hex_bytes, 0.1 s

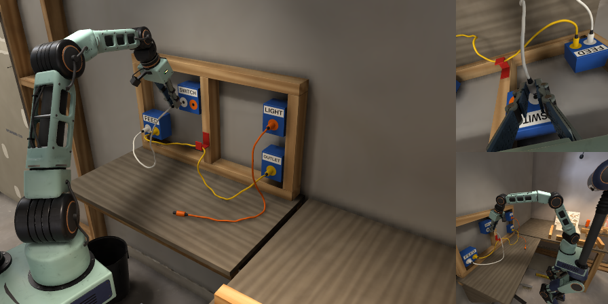R -204 484 1355, 28 88 38, -81 0 59, 16. Camera 776, -1 45 89, 100 1 0

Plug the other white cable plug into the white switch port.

7D47FA815800800800FFF
